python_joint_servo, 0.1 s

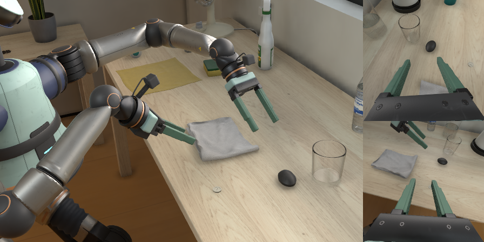R joints 80 18 -62 102 -116 69 25, 497 91 161, 45 63 -64, 82 -58 0, 39. L joints 101 59 -98 85 -81 44 -1, 629 294 111, 65 -35 -68, -43 -90 4, 66. Torso joints 150. Camera 945 -752 745, -41 76 -50, 90 44 -7
right.servo_j([1.390, 0.306, -1.089, 1.776, -2.032, 1.213, 0.434])
right.gripper.move(0.039)
left.servo_j([1.760, 1.038, -1.715, 1.482, -1.421, 0.772, -0.016])
left.gripper.move(0.066)
torso.move(0.150)

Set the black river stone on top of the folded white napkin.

right.servo_j([1.399, 0.454, -1.022, 1.861, -1.946, 1.266, 0.418])
left.servo_j([1.621, 0.861, -1.608, 1.217, -1.206, 0.751, -0.417])
